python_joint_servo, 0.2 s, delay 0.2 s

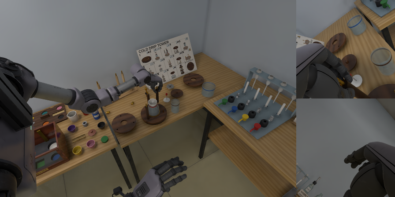R joints -35 12 138 145 8 -149, 400 -185 339, 87 -8 -49, 50 20 84, 96, tips 15 -12 123, 26 105 124, 5 106 125, -16 106 122, -40 102 103. L joints 32 10 61 6 -57 4, 656 377 178, 0 0 -100, -99 -14 0, 10, tips 15 -35 124, 22 -60 125, 5 -61 125, -12 -43 55, -28 -40 51. Torso joints 548. Base. Camera 267 -386 925, 28 67 -69, 88 -47 -10
right.servo_j([-0.611, 0.207, 2.410, 2.538, 0.141, -2.598])
right.gripper.move(0.096)
right.move_thumb(0.015, -0.012, 0.123)
right.move_index(0.026, 0.105, 0.124)
right.move_middle(0.005, 0.106, 0.125)
right.move_ring(-0.016, 0.106, 0.122)
right.move_little(-0.040, 0.102, 0.103)
left.servo_j([0.563, 0.177, 1.065, 0.110, -0.986, 0.071])
left.gripper.move(0.010)
left.move_thumb(0.015, -0.035, 0.124)
left.move_index(0.022, -0.060, 0.125)
left.move_middle(0.005, -0.061, 0.125)
left.move_ring(-0.012, -0.043, 0.055)
left.move_little(-0.028, -0.040, 0.051)
torso.move(0.548)
base.move(0.000, 0.000, 0.000)

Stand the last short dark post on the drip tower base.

right.servo_j([-0.610, 0.209, 2.409, 2.542, 0.141, -2.599])
left.servo_j([0.546, 0.077, 1.096, 0.089, -0.993, -0.038])
left.gripper.move(0.000)
left.move_thumb(0.016, -0.048, 0.120)
left.move_index(0.021, -0.053, 0.123)
left.move_middle(0.005, -0.053, 0.122)
left.move_ring(-0.012, -0.042, 0.056)
left.move_little(-0.027, -0.039, 0.051)
